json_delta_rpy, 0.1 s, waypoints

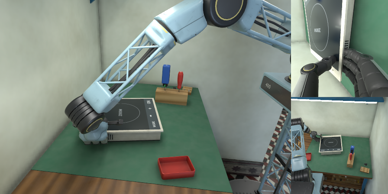R 874 62 71, 8 -71 -70, -8 70 -71, 10, tips 0 -23 175, 30 10 179, 0 11 178, -30 10 178. Base. Camera 685 741 557, 0 -90 -43, -100 -2 4

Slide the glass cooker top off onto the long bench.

{"arm": {"position": {"x": 0.5, "y": -0.4, "z": 3.0}, "rotation": {"roll": 0.0, "pitch": -0.1, "yaw": 0.6}, "grip": 0.00, "thumb": {"thumb_x": 0.0, "thumb_y": 9.4, "thumb_z": -3.1}, "index": {"index_x": 0.0, "index_y": -9.2, "index_z": -4.4}, "middle": {"middle_x": 0.0, "middle_y": -6.0, "middle_z": -3.0}, "ring": {"ring_x": 0.0, "ring_y": -5.0, "ring_z": -2.1}}, "base": {"forward": -0.1, "left": 0.0, "turn_left": 0.0}}
